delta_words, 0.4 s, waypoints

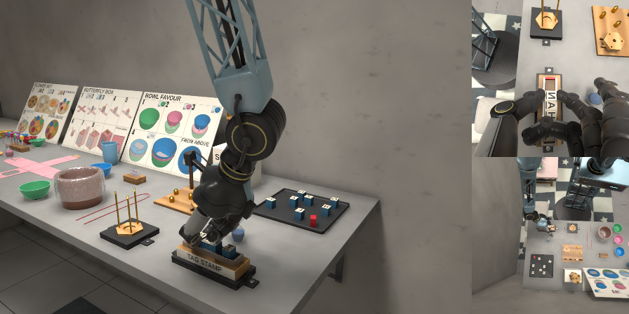R -69 354 641, -36 86 35, 60 -7 80, 17, tips 0 -21 176, 30 91 178, 0 20 179, -30 -25 119. Base. Camera 423, 0 29 96, 100 1 0

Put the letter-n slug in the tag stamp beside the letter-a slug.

R right 2 down 2 near 1 tipaway 0 close 14t500498499m500498498r500500500 B500500500
